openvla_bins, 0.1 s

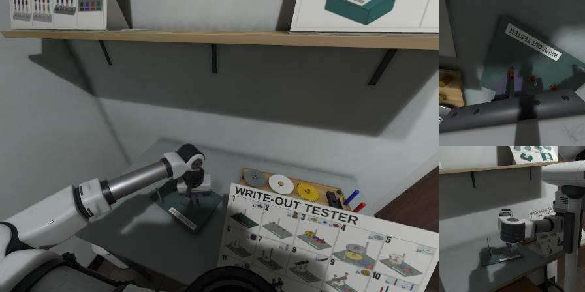R -84 208 576, 0 78 63, -100 6 -7, 11. Base. Camera 1474, 0 -78 -63

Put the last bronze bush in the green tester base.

129 132 131 128 128 128 18 128 128 128
